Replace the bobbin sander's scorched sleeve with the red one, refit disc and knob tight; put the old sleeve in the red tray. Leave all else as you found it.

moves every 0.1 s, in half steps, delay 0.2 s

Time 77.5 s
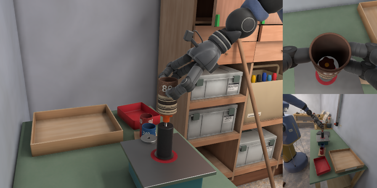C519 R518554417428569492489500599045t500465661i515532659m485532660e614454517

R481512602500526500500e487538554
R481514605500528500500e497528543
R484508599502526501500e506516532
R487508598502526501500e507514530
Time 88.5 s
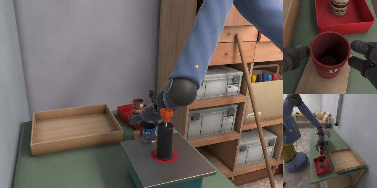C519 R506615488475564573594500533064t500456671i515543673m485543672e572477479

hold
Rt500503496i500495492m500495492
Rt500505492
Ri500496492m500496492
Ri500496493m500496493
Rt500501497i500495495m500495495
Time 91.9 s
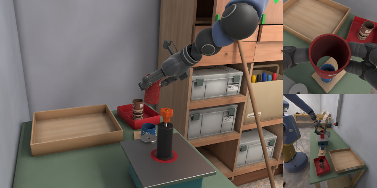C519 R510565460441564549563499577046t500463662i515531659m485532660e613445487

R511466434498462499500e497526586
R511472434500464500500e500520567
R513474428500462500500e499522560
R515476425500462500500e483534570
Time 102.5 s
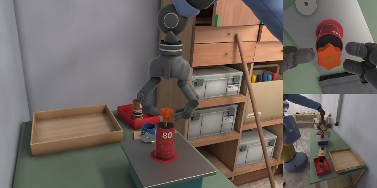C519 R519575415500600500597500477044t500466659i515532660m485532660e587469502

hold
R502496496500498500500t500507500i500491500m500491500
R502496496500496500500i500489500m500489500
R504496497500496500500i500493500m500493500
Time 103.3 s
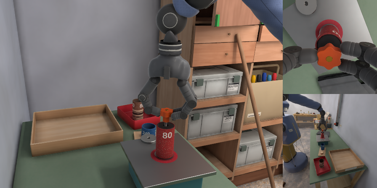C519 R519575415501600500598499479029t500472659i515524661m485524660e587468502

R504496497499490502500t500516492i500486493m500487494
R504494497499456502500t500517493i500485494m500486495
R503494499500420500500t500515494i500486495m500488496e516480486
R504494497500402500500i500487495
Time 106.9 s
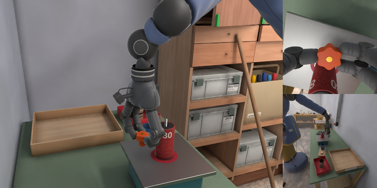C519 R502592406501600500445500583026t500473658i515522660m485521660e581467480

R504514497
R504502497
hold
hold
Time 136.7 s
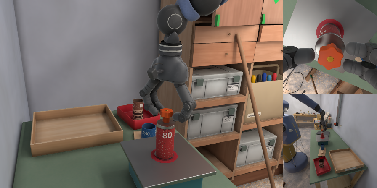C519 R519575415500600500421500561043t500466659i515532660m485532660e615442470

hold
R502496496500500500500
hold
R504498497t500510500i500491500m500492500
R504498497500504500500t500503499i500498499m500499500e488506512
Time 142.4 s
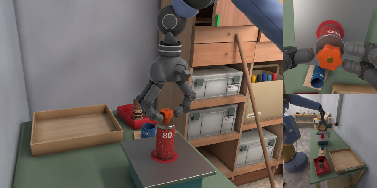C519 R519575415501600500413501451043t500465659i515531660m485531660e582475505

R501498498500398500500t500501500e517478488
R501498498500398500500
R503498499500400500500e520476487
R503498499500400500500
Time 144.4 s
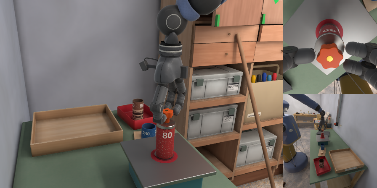C519 R519575415500600501537499593043t500466659i515532660m485532660e608447480

R501496498499396502500
R502496496500398500500e509492478
R502498496500402500500e497500492
R501500498498404499500e495504502
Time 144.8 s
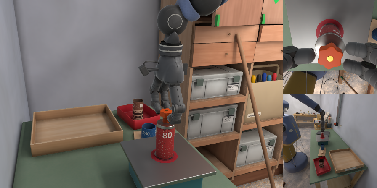C519 R519575415500600500462500593043t500466659i515532660m485532660e614443471

R503498499498404499500e495504502
R503496499500428500500e495502502
R504496497500466500500
hold
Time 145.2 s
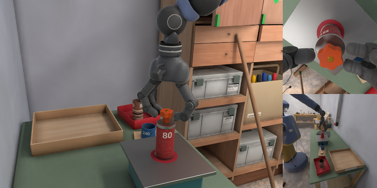C519 R519575415500600500411500547043t500466659i515532660m485532660e615442470

hold
R501498498t500502500i500499500m500499500
R501498498502502501500t500510500i500491500m500490500e490506506
R500500500502504501500t500503499i500498499m500498499e484510514
R500500500500506500500t500507497i500494498m500494498e481512520
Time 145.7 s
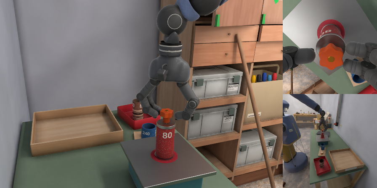C519 R519575415500600500408501539043t500467659i515532660m485532660e615442471

R501498498500506500500t500502500i500495500m500495500e483512521
R502496496500504500500t500497501i500496501m500496501e484510519
R502496496500504500500i500496501m500496501e485510517
R502498496500504500500t500503499i500497499m500498499e483512516
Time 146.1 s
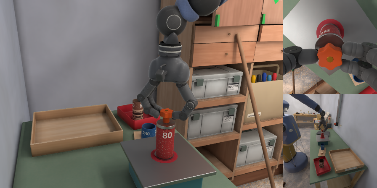C519 R519576415500600500410500543030t500473658i515526659m485526659e612444474

R502498496500512500500t500512495i500492496m500493496e477516524
R504498497502546501500t500518491i500487493m500488493e467524539
R503498499502584501500t500516492i500487493m500488494
R501496498500602500500t500516492i500485493m500488495
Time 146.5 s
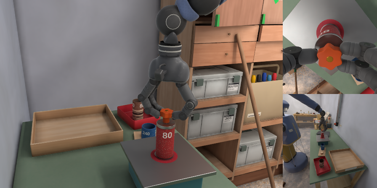C519 R519575415500600500412501547027t500473658i515524660m485522659e609446479

R501496498500606500500t500515493i500486494m500489496
R501496498500608500500t500514494i500486495m500490497
R501496498502606501500t500513494i500488495m500491497e471526523
R500496500502606501500t500512494i500488495m500492497
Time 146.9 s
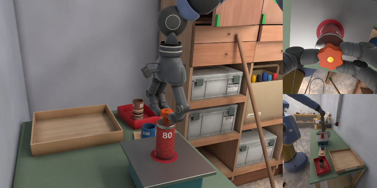C519 R519576415500600500461500592024t500475658i515523659m485520658e602452488

R501498498500606500500t500511494i500489495m500493497
R500498500500604500500t500510495i500490495m500494497e470530525
R502498501500602500500i500491496m500495498
R503496499500602500500t500509496
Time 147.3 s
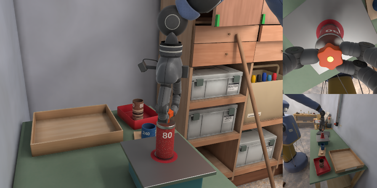C519 R519575415500600500538500593024t500475658i515523660m485520659e596458494

R502498501500602500500i500492496m500496498e473528518
R502496501500600500500
R503496499500602500500
R502498501500600500500e475530514
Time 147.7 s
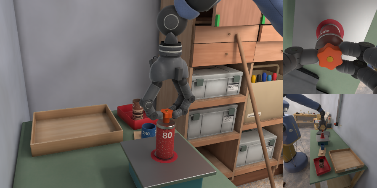C519 R519576415500600500591500542025t500474658i515523660m485520659e591463499

R503498499501600498500
R504496500500602500500e479526512
R504496500500602500500
R504496500500600500500
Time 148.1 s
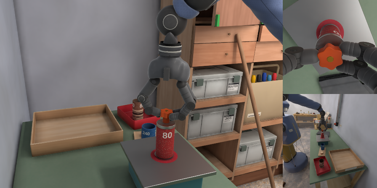C519 R519576415500600500595500469025t500474658i515523660m485520659e586469502

R504496500500600500500e479526510
R505496498500602500500
R505496498500600500500e481524506
R504496497500600500500
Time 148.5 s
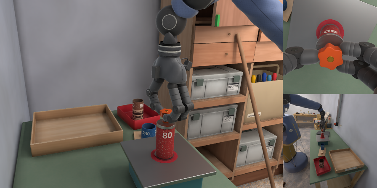C519 R519576415500600500549500413025t500475658i515523660m485520659e582475505

R504496497502600501500e482522505
R504496496500594500500e487514503
R504498496500590500500e503494495
R504496496500592500500e504494497
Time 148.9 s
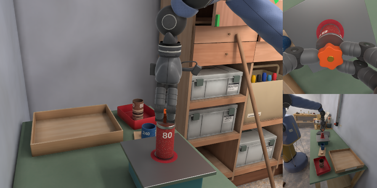C519 R519576416500600500477500403025t500475658i515523660m485520659e579479507

R504496496500598500500
R502496496500598500500e486522506
R502496496500594500500e502498496
R503496495502584501500e506488492
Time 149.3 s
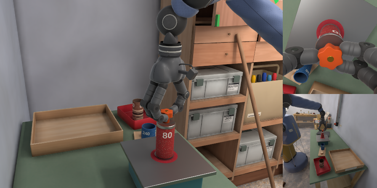C519 R519576416500600500420500440025t500475658i515523660m485520659e579480507

R502496496502552501500
R502496496500518500500
hold
hold
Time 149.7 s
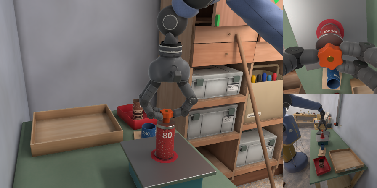C519 R519576416500600501400500492025t500475658i515523660m485520659e579479507

R502496496500498500500t500507497i500493497m500496499e504492496
R502496496500496500500t500502499i500497499m500499500e510486494
R502496496500494500500t500499500i500501500m500501500e507490495
R502496496500494500500t500498500i500502500m500502500
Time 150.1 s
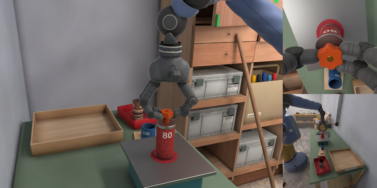C519 R519576416500600500400500494025t500474658i515523660m485520659e579478507

R502496496500494500500t500497500i500503500m500504500
R502496496500488500500t500496500i500504500m500505500
R502496496500454500500t500492500i500507499m500510500
R502498496500420500500t500495500i500505500m500510500e512484490
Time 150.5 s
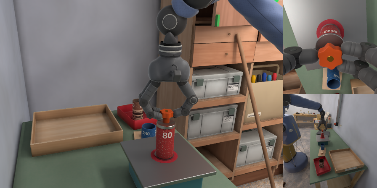C519 R519575415500600500401500490029t500472658i515526660m485522659e581476506

R502498496500402500500m500506500
R503498499500400500500i500501500e517478488
R503498499500400500500
R503498499500398500500t500501500e517478488
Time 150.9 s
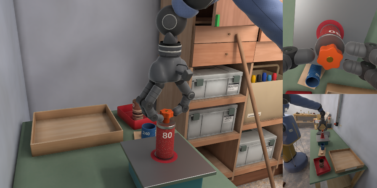C519 R519575415501600500418501443043t500466658i515531660m485532660e583473504

R501496498500398500500
R502496496500398500500e519476485
R501498498500398500500
R503498499500400500500e520476483
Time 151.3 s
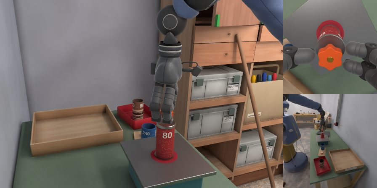C519 R519575415501600500478500402043t500467658i515532660m485532660e587468501

R504498497500400500500
R504496497499400502500e522474482
R501498498500398500500
R501496498500398500500e523476476
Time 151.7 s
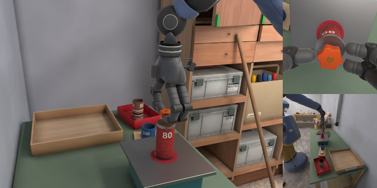C519 R519575415501600500550500413043t500467658i515532660m485532660e592462497

R502498496498396499500
R503496499498394499500e526476475
R503498499500394500500
R502496496499394502500
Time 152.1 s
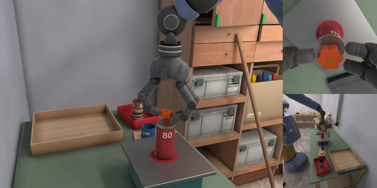C519 R519575415501600500596499472043t500467658i515532660m485532660e597457493

R502498496499394502500e524476470
R503498499500394500500
R503498499500394500500
R501498498500394500500e524480465
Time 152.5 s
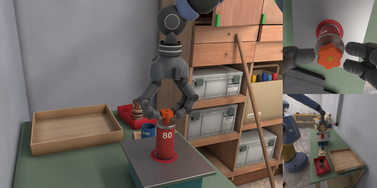C519 R519575415500600500588500548043t500467658i515532660m485532660e604451486

R501498498498396499500
R504496497498394499500e525480459
R503496499499394502500
R503496499499396502500
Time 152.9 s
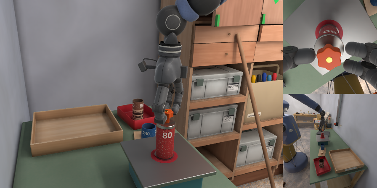C519 R519576415501600500528499596043t500467658i515532660m485532660e609446478

R501498498500400500500e507496481
R501498498500404500500e496502496
R501498498498404499500e492504503
R503498499500404500500e495502502
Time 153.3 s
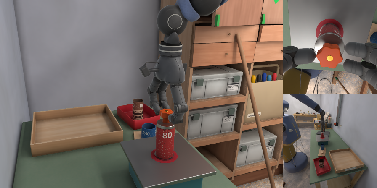C519 R519575415500600500454500589043t500467658i515532660m485532660e615443470

R504498497500428500500
R502498496500466500500e493504501
hold
R501498498500500500500
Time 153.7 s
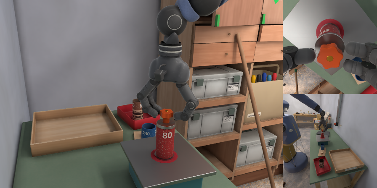C519 R519575415500600500410500543043t500467658i515532660m485532660e615442470

Rt500501500i500499500
R504496497500502500500t500510500i500491500m500491500
R504498497500504500500t500511500i500489500m500489500e489508513
R504498497500504500500t500503500i500498500m500496500e483510521
